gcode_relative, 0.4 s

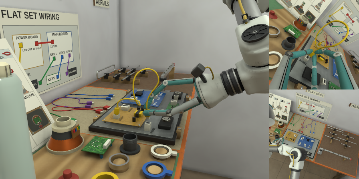R 684 148 822, 89 -5 -45, 5 -98 20, 6, tips 0 -11 202, 6 4 200, -8 5 200. Base. Camera 539 671 1042, 32 -90 -29, -94 -34 1

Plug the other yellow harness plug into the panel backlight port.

G91 G1 X-0.9 Y0.6 Z-1.1 A-0.6 B-0.4 C0.0 S7.0
